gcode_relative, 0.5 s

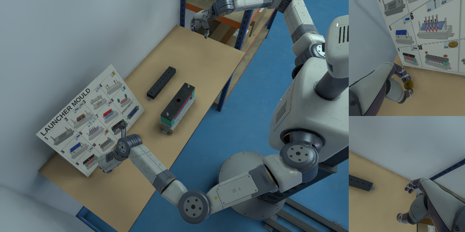R 569 -360 242, 0 0 -100, 91 -42 0, 67, tips 15 6 124, 24 88 125, 7 88 125, -10 40 66, -21 39 60. L 705 371 49, 0 1 -100, -82 -58 -1, 22, tips 14 -29 124, 24 -66 125, 6 -66 125, -10 -41 57, -22 -41 52. Base. Camera 324 591 1045, 19 -48 -86, -93 -37 0

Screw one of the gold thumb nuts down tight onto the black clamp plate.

T1 G91 G1 X0.0 Y0.0 Z0.0 A0.0 B0.0 C0.0 S66.7
T2 G91 G1 X-50.6 Y-99.8 Z46.4 A0.0 B0.0 C0.0 S6.8
T2 M100 (ring) 0.4 -1.7 -0.8
T2 M100 (little) -0.5 -1.2 -1.0
